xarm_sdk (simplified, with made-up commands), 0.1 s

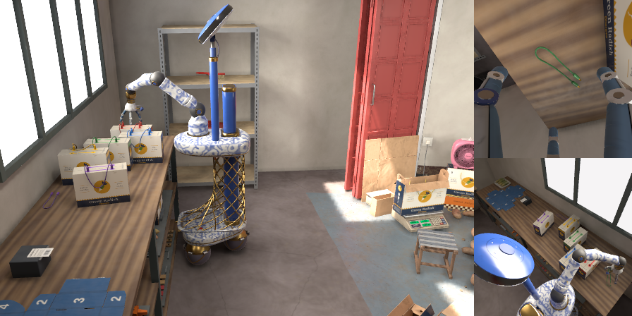R 559 -189 164, 10 -3 -99, 77 63 6, 142, tips 0 -83 146, 70 41 147, -70 41 147. Base. Camera -55 2855 1039, -5 -93 -36, -100 6 -1
arm.set_servo_cartesian([559.3, -188.7, 163.8, 176.4, 5.1, 128.8])
arm.set_gripper_position(850)
arm.move_thumb(0.0, -82.9, 146.5)
arm.move_index(70.1, 40.7, 147.2)
arm.move_middle(-70.1, 41.2, 147.1)
base.move(0.0, 0.0, 0.0)

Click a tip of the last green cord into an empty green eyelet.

arm.set_servo_cartesian([560.4, -187.7, 160.6, 176.1, 4.7, 125.8])
arm.set_gripper_position(760)
arm.move_thumb(0.0, -69.9, 146.4)
arm.move_index(60.1, 34.7, 146.2)
arm.move_middle(-60.2, 35.2, 146.1)
base.move(0.1, 0.0, 0.0)
